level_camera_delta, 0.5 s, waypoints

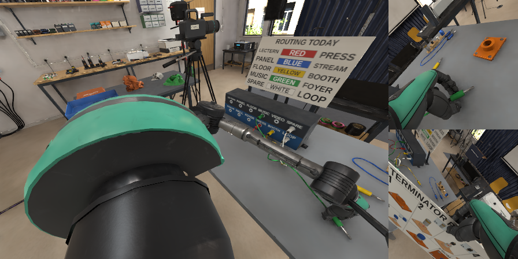R 624 107 -200, -6 100 -2, 41 4 91, 0, tips 16 40 125, 22 53 126, 5 51 123, -12 48 122, -27 49 108. L 365 466 134, 1 100 -4, -98 0 -19, 23, tips 15 -28 124, 23 -65 125, 6 -65 125, -10 -41 66, -21 -39 59. Base. Head 69 37. Camera 480, -6 63 77, 100 9 0

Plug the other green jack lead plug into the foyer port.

R500499500500500500500t500533483i497477488m500493496r500497498 L500500499500500500488t500494501i500508500m500506501r500500499l500500499 B500500500 E500500
